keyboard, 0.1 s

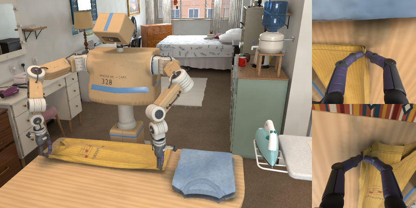R -612 794 1292, 3 99 15, 21 -15 97, 0, tips 0 -11 144, 0 6 143. L 2 794 1153, 3 99 15, -21 15 -97, 1, tips 0 10 144, 0 -7 144. Base. Camera 831, -1 37 93, 100 3 0

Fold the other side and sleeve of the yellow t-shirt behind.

R> a1 f3 s5 x1 L> a1 f4 s5 x1
